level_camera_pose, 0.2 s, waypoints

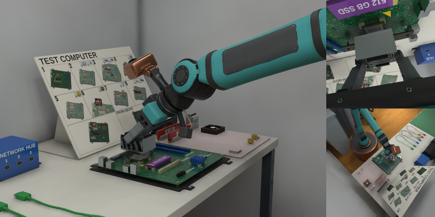R -67 311 1103, -61 69 39, -54 0 -84, 56. Camera 388, 0 22 98, 100 1 0
R483578526439569539446500416056

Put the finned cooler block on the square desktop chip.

R483579526439568540445500416046
